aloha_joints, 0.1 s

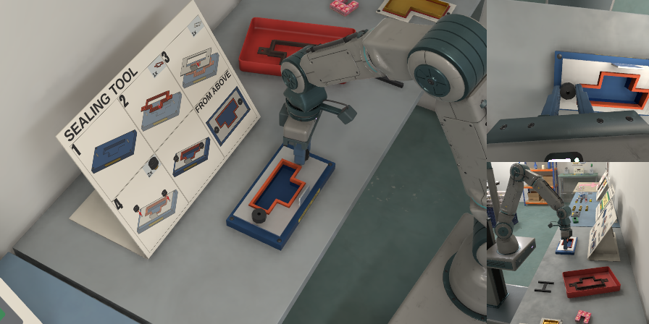R joints -23 19 -30 117 13 47 150, 485 -15 45, -1 0 -100, -28 96 0, 26. Torso joints 382. Base. Camera -48 834 1194, 41 -50 -76, -80 -60 -3
[-0.404, 0.336, -0.516, 2.039, 0.222, 0.826, 2.618, 0.23, 0.382, 0.000, 0.000, 0.000]

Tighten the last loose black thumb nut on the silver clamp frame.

[-0.402, 0.336, -0.513, 2.039, 0.220, 0.826, 2.604, 0.11, 0.382, 0.000, 0.000, 0.001]
